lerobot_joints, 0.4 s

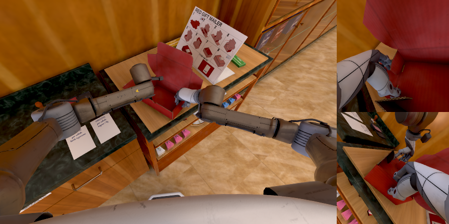R joints 29 45 -60 108 22 -39 20, 599 -123 61, 25 3 -97, 60 78 18, 3, tips 17 41 134, 26 60 136, 5 60 134, -11 60 132. L joints 51 22 -68 75 20 -66 76, 736 50 60, 1 -1 -100, -100 -6 0, 69, tips 12 -9 134, 25 -94 136, 7 -94 135, -11 -94 131. Torso joints 915. Base. Head -6 56. Camera 122 -8 714, 55 -5 -83, -10 -100 0
{"right_j1.pos": 29.0, "right_j2.pos": 44.7, "right_j3.pos": -59.6, "right_j4.pos": 108.1, "right_j5.pos": 22.5, "right_j6.pos": -39.2, "right_j7.pos": 19.9, "right_grip.pos": 3, "right_thumb_x.pos": 17.0, "right_thumb_y.pos": 40.9, "right_thumb_z.pos": 134.0, "right_index_x.pos": 25.8, "right_index_y.pos": 59.7, "right_index_z.pos": 136.1, "right_middle_x.pos": 5.4, "right_middle_y.pos": 60.3, "right_middle_z.pos": 134.3, "right_ring_x.pos": -11.3, "right_ring_y.pos": 60.4, "right_ring_z.pos": 131.5, "left_j1.pos": 51.3, "left_j2.pos": 22.1, "left_j3.pos": -67.9, "left_j4.pos": 75.4, "left_j5.pos": 20.1, "left_j6.pos": -65.7, "left_j7.pos": 75.7, "left_grip.pos": 66, "left_thumb_x.pos": 11.8, "left_thumb_y.pos": -9.0, "left_thumb_z.pos": 134.0, "left_index_x.pos": 24.9, "left_index_y.pos": -93.8, "left_index_z.pos": 135.8, "left_middle_x.pos": 6.5, "left_middle_y.pos": -93.9, "left_middle_z.pos": 135.1, "left_ring_x.pos": -11.1, "left_ring_y.pos": -94.1, "left_ring_z.pos": 131.3, "t1.pos": 915.2, "forward.pos": 0.0, "left.pos": 0.0, "turn_left.pos": 0.0, "pan.pos": -5.6, "tilt.pos": 56.1}

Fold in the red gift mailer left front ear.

{"right_j1.pos": 28.6, "right_j2.pos": 44.0, "right_j3.pos": -60.0, "right_j4.pos": 106.3, "right_j5.pos": 22.5, "right_j6.pos": -38.2, "right_j7.pos": 19.4, "right_grip.pos": 0, "right_thumb_x.pos": 22.9, "right_thumb_y.pos": 84.7, "right_thumb_z.pos": 109.1, "right_index_x.pos": 20.2, "right_index_y.pos": 32.8, "right_index_z.pos": 122.2, "right_middle_x.pos": 6.2, "right_middle_y.pos": 49.2, "right_middle_z.pos": 129.5, "right_ring_x.pos": -11.1, "right_ring_y.pos": 53.9, "right_ring_z.pos": 129.1, "left_j1.pos": 50.2, "left_j2.pos": 22.8, "left_j3.pos": -68.1, "left_j4.pos": 77.9, "left_j5.pos": 19.0, "left_j6.pos": -67.0, "left_j7.pos": 76.7, "left_grip.pos": 67, "left_thumb_x.pos": 11.4, "left_thumb_y.pos": -8.2, "left_thumb_z.pos": 133.9, "left_index_x.pos": 24.9, "left_index_y.pos": -93.9, "left_index_z.pos": 135.8, "left_middle_x.pos": 6.6, "left_middle_y.pos": -93.8, "left_middle_z.pos": 135.1, "left_ring_x.pos": -11.2, "left_ring_y.pos": -94.7, "left_ring_z.pos": 131.3, "t1.pos": 913.6, "forward.pos": 0.0, "left.pos": -0.1, "turn_left.pos": 0.0, "pan.pos": -5.6, "tilt.pos": 56.1}
